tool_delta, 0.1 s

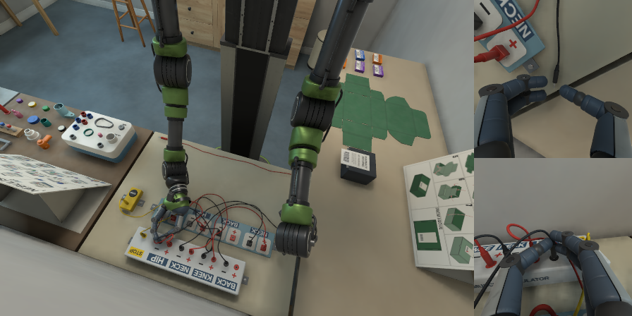R -204 734 149, -36 5 -93, -93 -3 36, 0, tips 0 -9 144, 12 4 146, -12 9 145. L 228 766 147, 0 100 -1, 82 0 58, 17, tips 0 18 129, 12 -16 131, -12 -16 131. Base. Camera 810, 5 85 52, 100 -6 0

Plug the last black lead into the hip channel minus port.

R491502499500499500500t500531479i500474484m500475487 L500500500500500500501t500501500i500499500m500499500
